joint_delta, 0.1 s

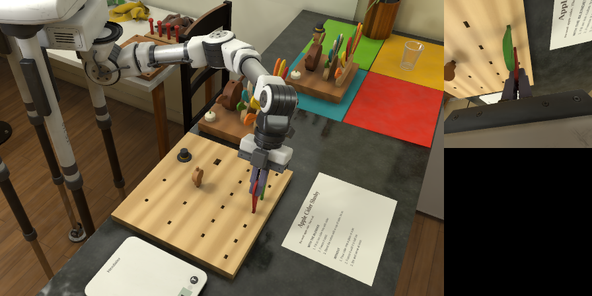R joints -4 102 83 72 67 86 -138, 717 -402 109, -13 -31 -94, 92 -39 0, 5. Torso joints 688. Base. Camera 691 -1056 844, -6 73 -68, 99 10 2

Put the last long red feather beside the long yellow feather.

R501503498497498503500495 B500500500
